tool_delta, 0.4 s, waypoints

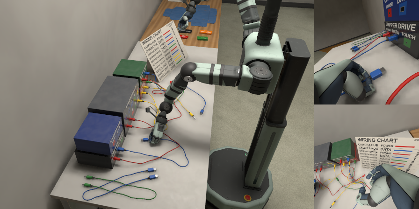R 151 711 1549, -8 53 -85, -56 68 48, 15, tips 14 20 91, 14 59 91, 5 36 62, -8 34 56. L -50 1069 957, -49 87 -6, -10 1 100, 0, tips 15 -30 90, 16 -44 91, 5 -37 60, -8 -34 53. Base. Camera 1867, -1 65 76, 100 1 0

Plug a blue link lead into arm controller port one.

R500500500499501500501t500500499i500500500m501500499r500500500 L504500493t500496499i501504498m500500495r500500498 B500500500
